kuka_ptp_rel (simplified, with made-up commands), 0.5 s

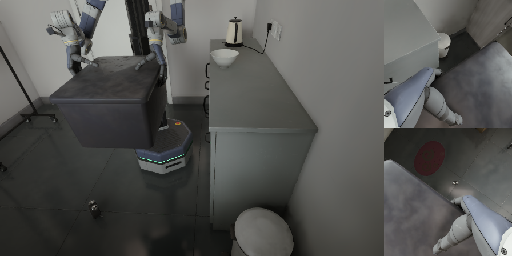R joints 87 37 -64 106 42 -101 112, 428 -379 1011, 52 56 -65, -19 -67 -72, 96, tips 15 -12 123, 21 106 124, 4 108 125, -12 107 121, -28 104 102. L joints -28 43 -12 68 4 -83 101, 553 -146 1004, 3 -71 -70, -62 -57 54, 96, tips 15 10 123, 21 -109 123, 4 -109 124, -12 -107 122, -28 -104 102. Torso joints 695. Camera 1431 -327 1353, -74 32 -59, 42 91 -4

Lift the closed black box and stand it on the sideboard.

R: PTP_REL {A1 0.61, A2 -0.74, A3 -0.95, A4 -0.32, A5 -0.69, A6 0.87, A7 -0.47}
R: GRIP(89.2)
R: SET_ring({ring_x -0.9, ring_y -0.3, ring_z 1.4})
L: PTP_REL {A1 0.14, A2 -0.47, A3 -0.26, A4 -0.47, A5 0.06, A6 0.96, A7 0.04}
L: GRIP(89.2)
SET_torso({t1 44.5})
